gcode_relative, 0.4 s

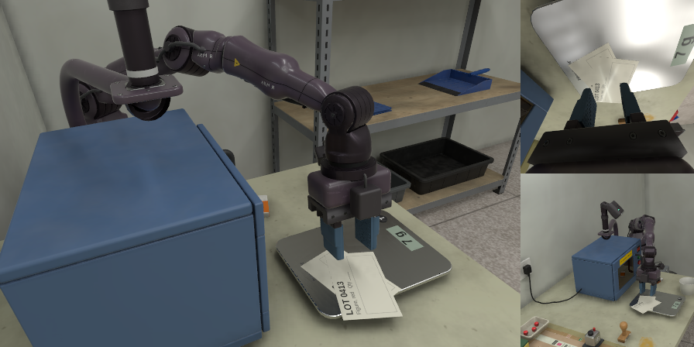R 292 -525 75, 0 -15 -99, 100 -4 0, 40. Camera 45 -848 407, 31 82 -49, 92 -38 -5

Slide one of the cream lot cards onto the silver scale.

G91 G1 X0.0 Y-0.5 Z-5.6 A0.1 B0.1 C-0.3 S40.0
